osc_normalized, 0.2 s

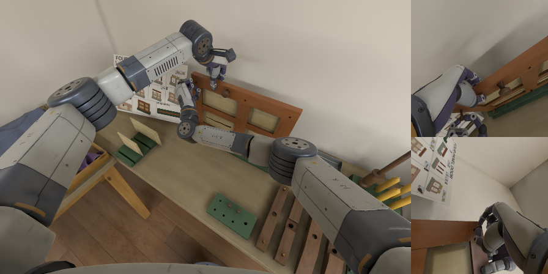R 734 95 300, 91 -41 5, 34 80 50, 2, tips 18 34 107, 19 56 109, 7 45 63, -10 43 56, -22 41 51. L 714 4 309, 0 0 -100, -87 50 0, 19, tips 13 -31 125, 21 -64 127, 3 -64 128, -10 -40 66, -22 -39 59. Base. Head 4 50. Camera 126 5 697, 64 5 -77, 7 -100 0

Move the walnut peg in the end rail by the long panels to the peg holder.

[-0.016, 0.009, -0.004, 0.000, 0.000, 0.000, 1.00, 0.000, 0.000, 0.000, 0.000, 0.000, 0.000, 0.000, 0.000, 0.000, 0.000, 0.000, 0.000, 0.000, 0.000, 0.000, 0.000, 0.000, 0.000, 0.000, 0.000, 0.000, 0.92, 0.000, 0.000, 0.000, 0.000, 0.000, 0.000, 0.000, 0.000, 0.000, 0.000, 0.000, 0.000, 0.000, 0.000, 0.000, 0.000, 0.000, 0.000, 0.000, 0.000]
